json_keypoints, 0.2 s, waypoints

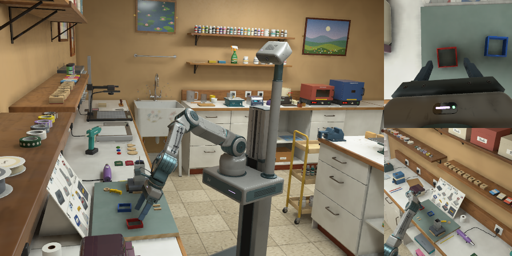R 747 225 74, 45 -15 -88, -30 -95 1, 78. Camera 1354 1406 737, -57 -79 -23, -82 57 4
{"arm": {"points": [693.8, 243.1, 180.0, 762.1, 272.0, 73.7, 732.7, 178.7, 74.5]}}

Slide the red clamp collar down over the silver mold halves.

{"arm": {"points": [697.3, 245.3, 159.1, 765.4, 274.2, 52.8, 736.1, 180.8, 53.6]}}
